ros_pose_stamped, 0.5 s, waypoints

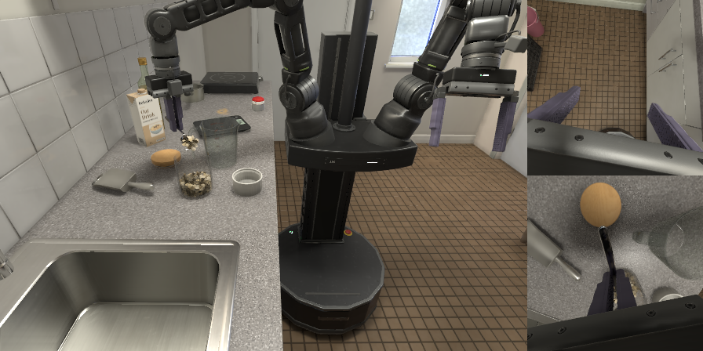R 276 -568 176, -1 -1 -100, -62 79 0, 8. L 518 100 244, 41 -7 -91, -17 -99 0, 110. Camera 1066 -309 506, -85 -1 -53, -1 100 0
right_pose: {position: {x: 0.2764, y: -0.5679, z: 0.1764}, orientation: {x: 0.327, y: -0.945, z: 0.003, w: 0.006}}
right_gripper: {position: 0.0078}
left_pose: {position: {x: 0.5176, y: 0.0998, z: 0.2436}, orientation: {x: 0.973, y: -0.083, z: 0.215, w: 0.019}}
left_gripper: {position: 0.1100}

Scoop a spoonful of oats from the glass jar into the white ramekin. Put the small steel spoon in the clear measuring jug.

right_pose: {position: {x: 0.3087, y: -0.5454, z: 0.1914}, orientation: {x: 0.381, y: -0.923, z: 0.019, w: 0.043}}
right_gripper: {position: 0.0001}
left_pose: {position: {x: 0.5174, y: 0.1000, z: 0.2437}, orientation: {x: 0.973, y: -0.083, z: 0.215, w: 0.019}}
